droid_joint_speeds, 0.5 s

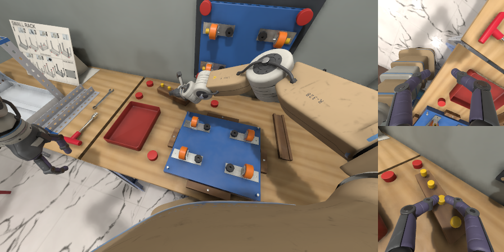R joints 85 3 -127 55 -17 -26 -136, 672 -97 64, 80 16 -58, 19 -98 -1, 9, tips 0 -12 145, 0 14 146. L joints 123 45 -127 119 -68 13 -18, 349 321 140, 0 0 -100, 100 5 0, 42, tips 0 30 146, 0 -29 147. Torso joints 513. Base. Camera 92 -16 552, 56 -14 -81, -25 -97 0

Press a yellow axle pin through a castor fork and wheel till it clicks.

[0.17, 0.09, 0.07, 0.23, -0.14, -0.03, 0.06, 1.00, 0.000, 0.000, 0.000, 0.000, -0.003, -0.003, 0.00, 0.00, 0.00, 0.00, 0.00, 0.00, 0.00, 0.66, 0.000, 0.000, 0.000, 0.000, 0.000, 0.000, 0.000, 0.000, 0.000, 0.000]
